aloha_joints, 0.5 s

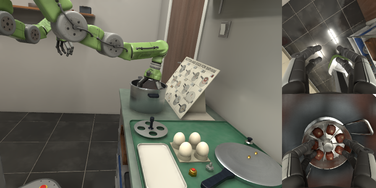R joints 7 34 24 35 133 132 14, 596 -254 72, -18 4 -98, -34 93 10, 74, tips 18 -45 146, 18 45 146, -18 45 147, -18 -44 147. L joints 33 -18 81 56 132 135 -154, 465 436 193, 19 7 -98, 33 -94 0, 40, tips 18 28 147, 18 -28 146, -18 -28 146, -18 28 146. Torso joints 787. Base. Camera -147 -869 409, 70 63 -33, 69 -72 10
[0.584, -0.317, 1.407, 0.974, 2.306, 2.365, -2.681, 0.32, 0.018, 0.028, 0.147, 0.018, -0.028, 0.146, -0.018, -0.028, 0.146, -0.018, 0.028, 0.146, 0.117, 0.596, 0.426, 0.615, 2.319, 2.300, 0.253, 0.59, 0.018, -0.045, 0.146, 0.018, 0.045, 0.146, -0.018, 0.045, 0.147, -0.018, -0.044, 0.147, 0.787, 0.000, 0.000, 0.000]

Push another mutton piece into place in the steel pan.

[0.583, -0.316, 1.407, 0.974, 2.306, 2.365, -2.680, 0.32, 0.018, 0.028, 0.147, 0.018, -0.028, 0.147, -0.018, -0.028, 0.147, -0.018, 0.028, 0.147, 0.118, 0.602, 0.394, 0.620, 2.344, 2.262, 0.277, 0.59, 0.018, -0.045, 0.146, 0.018, 0.045, 0.146, -0.018, 0.045, 0.147, -0.018, -0.046, 0.147, 0.787, 0.000, 0.000, 0.000]
